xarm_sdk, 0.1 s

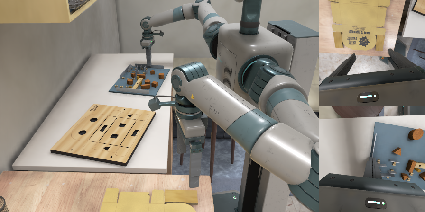R 315 -807 36, 0 0 -100, 39 92 0, 1. L 355 363 207, 0 0 -100, 0 -100 0, 128. Base. Camera 516 980 761, -12 -86 -50, -99 16 -3
right.set_servo_cartesian([315.0, -806.6, 35.7, 179.9, -0.3, 157.0])
right.set_gripper_position(6)
left.set_servo_cartesian([354.7, 363.5, 207.4, 179.9, 0.0, 0.1])
left.set_gripper_position(850)
base.move(0.0, 0.0, 0.0)

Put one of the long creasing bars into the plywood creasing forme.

right.set_servo_cartesian([315.1, -807.5, 56.8, 179.9, -0.3, 157.0])
right.set_gripper_position(1)
left.set_servo_cartesian([354.7, 363.4, 207.4, 179.9, 0.0, 0.1])
base.move(-0.1, 0.0, 0.0)
